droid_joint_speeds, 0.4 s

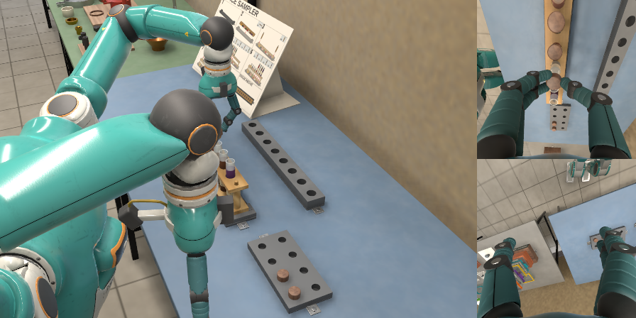R joints 38 147 11 107 -30 95 119, 328 -293 344, 0 0 -100, 0 100 0, 126, tips 0 -75 146, 12 74 147, -12 74 147. L joints 118 99 -74 120 -65 97 65, 394 317 188, -2 -2 -100, 96 29 -3, 13, tips 0 14 144, 12 -15 146, -12 -18 146. Torso joints 410. Base. Camera 336 -743 856, 8 81 -58, 99 -11 -1

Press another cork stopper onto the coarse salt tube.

[0.00, 0.00, 0.00, 0.00, 0.00, 0.00, 0.00, 0.00, 0.000, 0.000, 0.000, 0.000, 0.000, 0.000, 0.000, 0.000, 0.000, -0.01, 0.01, 0.00, 0.01, -0.01, -0.01, -0.01, 1.00, 0.000, 0.000, 0.000, 0.000, 0.000, 0.000, 0.000, 0.000, 0.000, 0.000, 0.000, 0.000, 0.000]
